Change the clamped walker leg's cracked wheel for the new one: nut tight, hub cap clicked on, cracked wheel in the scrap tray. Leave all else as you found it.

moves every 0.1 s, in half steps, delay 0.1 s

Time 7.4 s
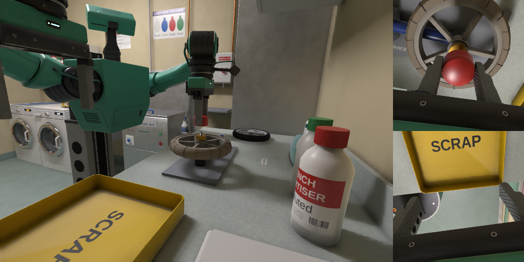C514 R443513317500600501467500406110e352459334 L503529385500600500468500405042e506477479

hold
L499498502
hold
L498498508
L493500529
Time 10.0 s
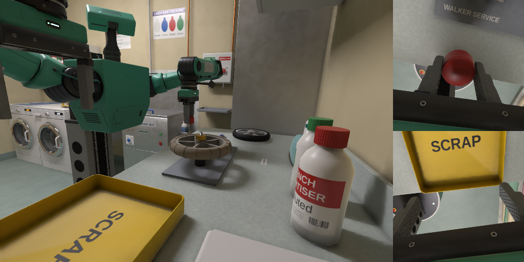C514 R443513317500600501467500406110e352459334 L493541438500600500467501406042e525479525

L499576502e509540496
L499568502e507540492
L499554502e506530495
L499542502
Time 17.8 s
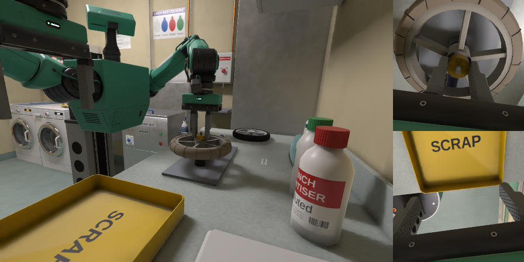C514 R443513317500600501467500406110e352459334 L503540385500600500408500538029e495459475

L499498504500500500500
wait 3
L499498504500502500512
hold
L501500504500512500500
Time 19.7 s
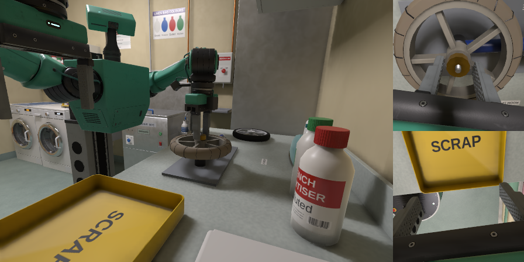C514 R443513317500600501467500406110e352459334 L503540385500600500572500569041e504472478

L499498504498604499500
L499498504500602500500
L499498504501602498500
L498498501500604500500
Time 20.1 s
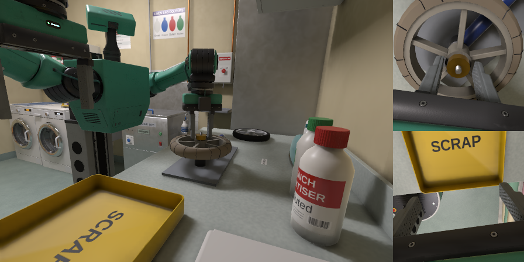C514 R443513317500600501467500406110e352459334 L503540385500600500600500498041e506476479

L498498501500604500500
L499498502500602500500
L499498504500602500500
L499498504501604498500
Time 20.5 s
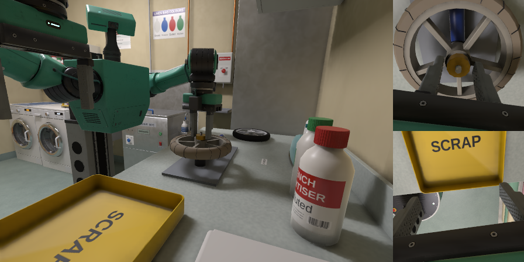C514 R443513317500600501467500406110e352459334 L503540385500600500577500436041e507479479

L497498503501604498500e499510496
L498498501500602500500
L499498502500602500500
L499498504500602500500
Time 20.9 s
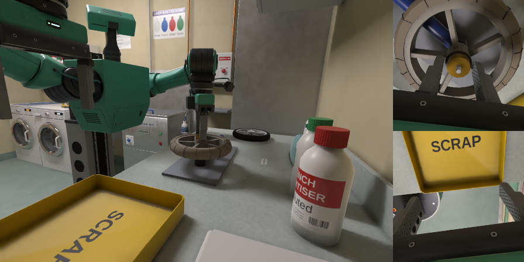C514 R443513317500600501467500406110e352459334 L503540385500600500500500400041e508482479

L499498504501604498500
L499498504501604498500
L498498501501602498500
L498498501502596501500
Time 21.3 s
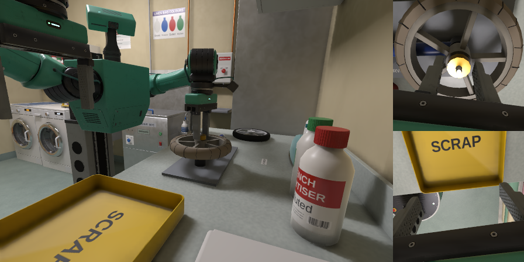C514 R443513317500600501467500406110e352459334 L503540385500600500437500423041e508484479

L499498504502562501500
L499498504500526500460
L499498502498508499500
L499498502500496500500
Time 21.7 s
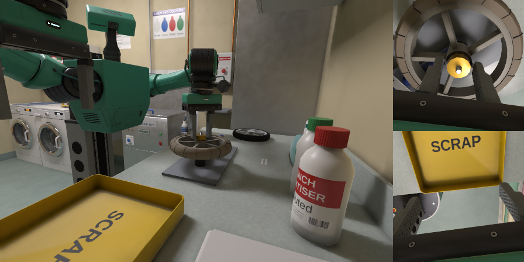C514 R443513317500600501467500406110e352459334 L503540385500600500408500461037e509486479

L499498502500458500500
L499498502498418499500e495488494
L499498502498398499500
L499498502500396500500
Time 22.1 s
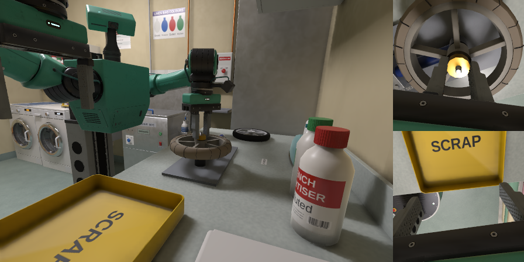C514 R443513318500600501467500406110e352459334 L503540385500600500431500428029e508484479

L499498502498396499500
L499498502498396499500
L499498502500396500500
L499498502498396499500
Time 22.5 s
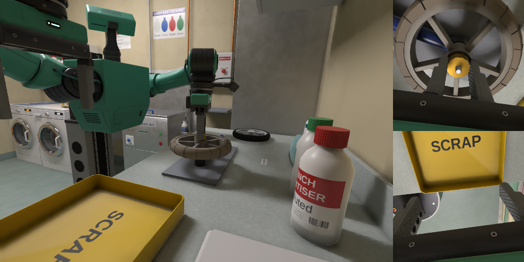C514 R443513317500600501467500406110e352459334 L503540385500600500502500400029e507482478

L499498502498396499500
L499498502498396499500
L499498502498396499500
L499498502498396499500e492482498
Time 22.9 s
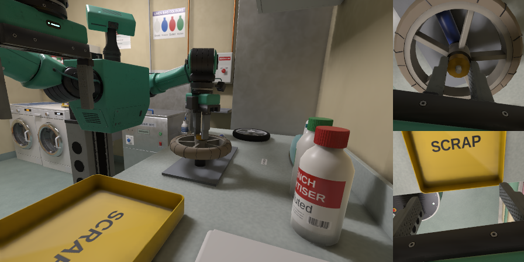C514 R443513317500600501467500406110e352459334 L503540385500600501572500430029e507479478

L499498502498396499500
L499498502498394499500
L499498502498396499500
L499498502498396499500
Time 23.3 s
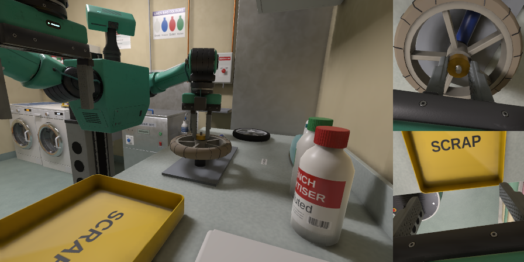C514 R443513317500600501467500406110e352459334 L503540385500600501600500502029e505475478

L499498502498396499500
L499498502498396499500
L499498502498396499500
L499498502498396499500
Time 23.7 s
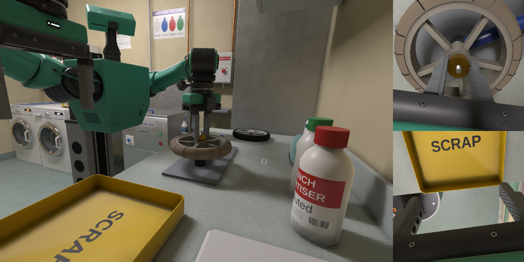C514 R443513317500600501467500406110e352459334 L503540385499600501569500572029e504472478

L499498504498396499500e485476494
L499498504499396498500
L499498504499396498500
L499498504498396499500
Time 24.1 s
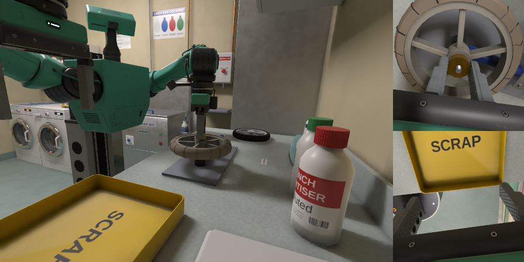C514 R443513317500600501467500406110e352459334 L503540385500600500498500600029e501466477

L499498504500396500500
L499498504500396500500
L499498504498394499500
L501498504498402499500
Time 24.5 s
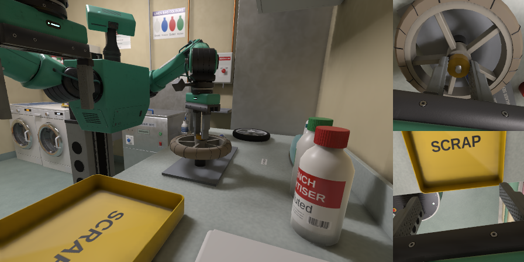C514 R443513317500600501467500406110e352459334 L503540385500600500428500569029e497461476

L501498504500440500500
L501498504500478500500
hold
hold
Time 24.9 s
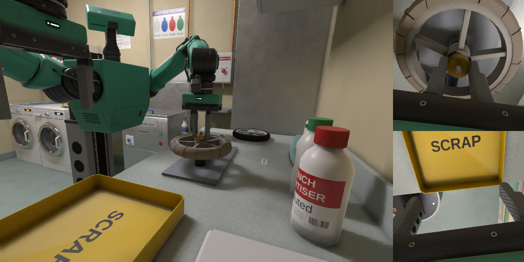C514 R443513317500600501467500406110e352459334 L503540385500600500408500538029e496460476

L501498504500502500512
L501498504500512500500
L499498502500548500500
L498498501500584500500
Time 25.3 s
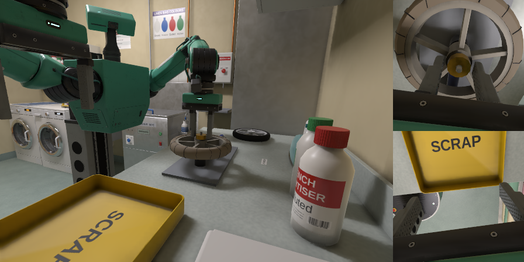C514 R443513317500600501467500406110e352459334 L503540385500600500409500541041e496460476

L497498503500600500500
L497498503501602498500
L497500503501602498500
L498498501500604500500
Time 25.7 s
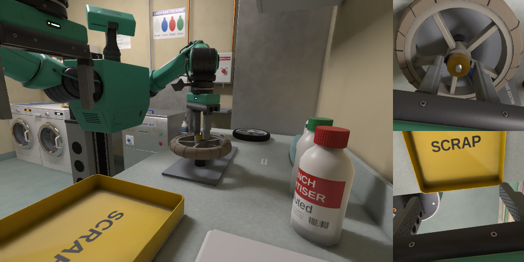C514 R443513317500600501467500406110e352459334 L503540385500600500456500590041e500465477

L499498502500604500500
L499498502500602500500
L497498503500602500500
L497498503500602500500e505516497
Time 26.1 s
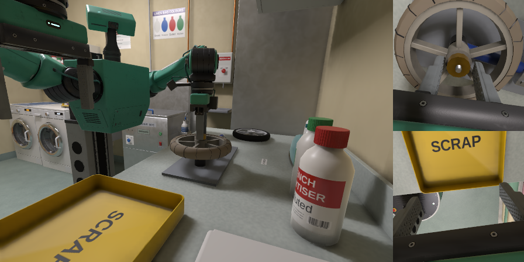C514 R443513317500600501467500406110e352459334 L503540385500600500541500591041e504471478

L499498504500604500500
L499498504500604500500
L499498502500602500500
L499498502500602500500
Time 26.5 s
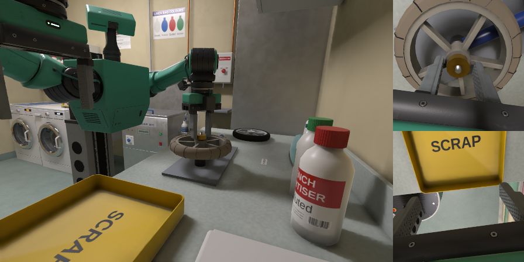C514 R443513317500600501467500406110e352459334 L503540385500600500593500536041e505475478

L499498502500604500500
L499498504501604498500
L497498503500602500500
L497498503500602500500
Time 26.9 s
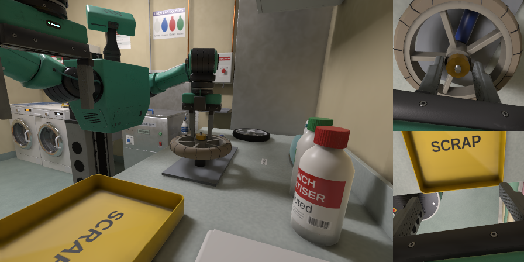C514 R443513317500600501467500406110e352459334 L503540385500600501595500469041e506477478

L499498502500604500500
L499498504500604500500e501510498
L498498501500602500500
L498498501500602500500
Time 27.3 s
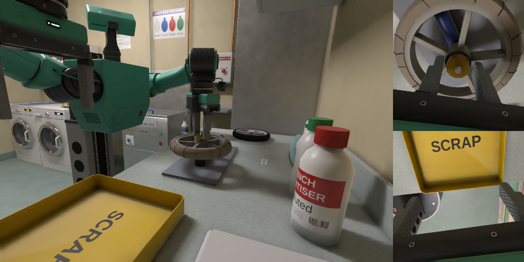C514 R443513317500600501467500406110e352459334 L503540385500600500537500407041e507481479

L497498503500604500500
L499498504501604498500
L499498504501602498500
L498498501500602500500
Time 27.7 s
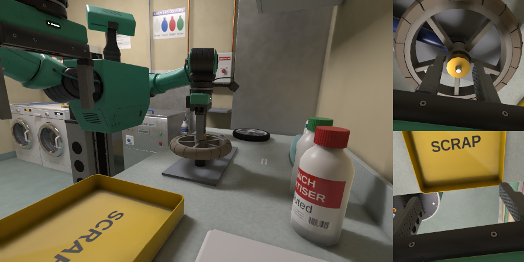C514 R443513317500600501467500406110e352459334 L503540385500600500462500408041e508484479

L499498502500604500500
L499498504500596500500
L499498504500562500500
L499498502501526498460
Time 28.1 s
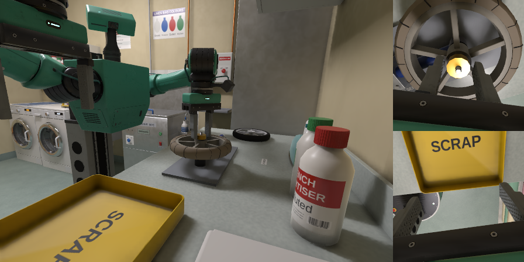C514 R443513317500600501467500406110e352459334 L503540385500600500410500456041e509486479

L498498501501508498500
L499498504500496500500
L499498504500458500500
L499498504500418500500
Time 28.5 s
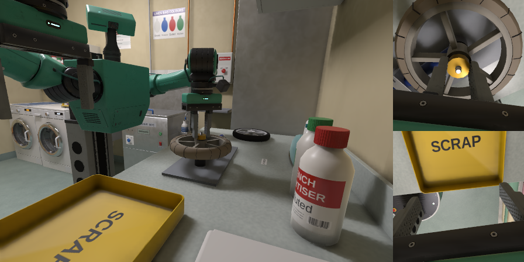C514 R443513317500600501467500406110e352459334 L503540385500600500410500456029e508486479

L499498504498398499500e495486496
L499498504500396500500
L497498503499396502500
L497498503498396499500
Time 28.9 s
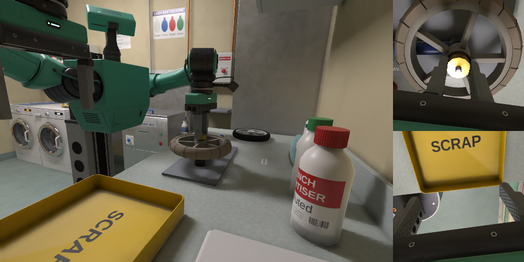C514 R443513317500600501467500406110e352459334 L503540385500600500463500407029e508483479

L497498503498396499500
L497498503498396501500
L498498501498396501500
L498498501498396499500
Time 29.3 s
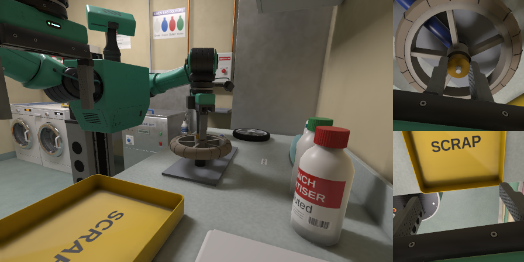C514 R443513317500600501467500406110e352459334 L503540385500600501531500405029e507481479

L499498502498396499500
L499498502498396499500
L499498502498396499500
L499498502498396499500e492482498
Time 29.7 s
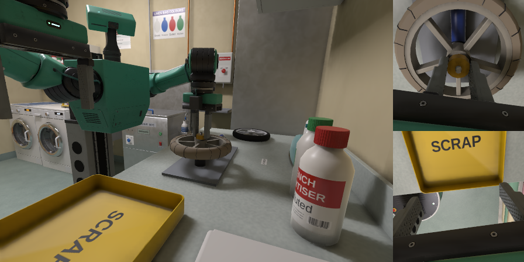C514 R443513317500600501467500406110e352459334 L503540385500600501593500463029e506478478

L499498502498394499500
L499498502498394499500
L499498502498396499500
L499498502498396499500
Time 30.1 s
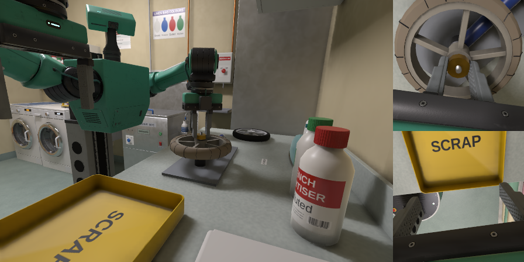C514 R443513317500600501467500406110e352459334 L503540385499600501591500540029e505474478

L499498502498396499500
L499498502498396499500
L499498502498396499500
L499498502499396498500
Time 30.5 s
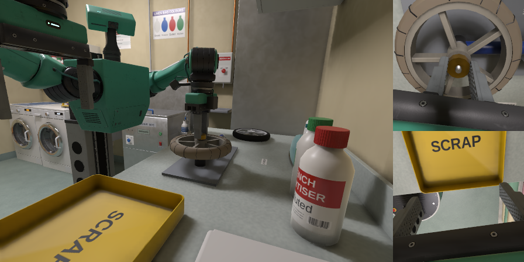C514 R443513317500600501467500406110e352459334 L503540385499600500545500589029e504471478

L501498502499396498500
L501498502498396499500e483478493
L501498504498396499500
L501498504498396499500
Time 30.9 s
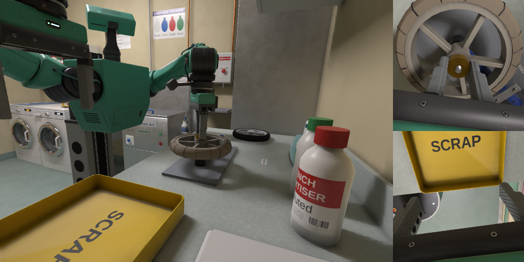C514 R443513317500600501467500406110e352459334 L503540385500600500469500595029e501466477

L501498504500396500500
L501498504500402500500
L501498504500438500500
hold
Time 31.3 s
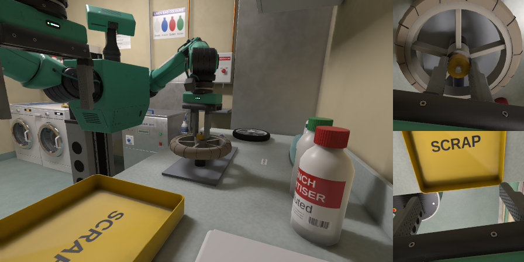C514 R443513317500600501467500406110e352459334 L503540385500600500409500542029e497461476

hold
hold
L501498504501502498512
L501498504501510498500
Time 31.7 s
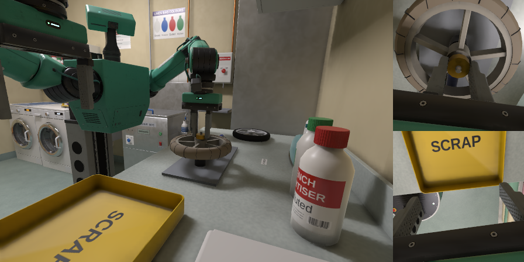C514 R443513317500600501467500406110e352459334 L503540385500600500408500539029e497461476

L499498504500546500500
L497498503500584500500
L499500504500602500500
L498498501500604500500
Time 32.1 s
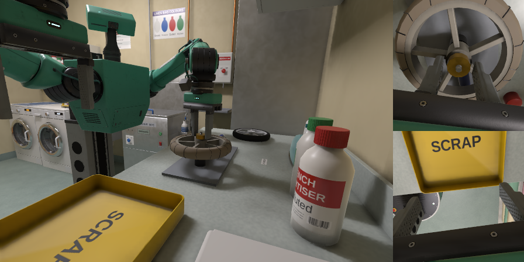C514 R443513317500600501467500406110e352459334 L503540385500600500432500573041e498463477

L498498501500604500500
L499498504501602498500
L499498504501602498500
L498498501500604500500
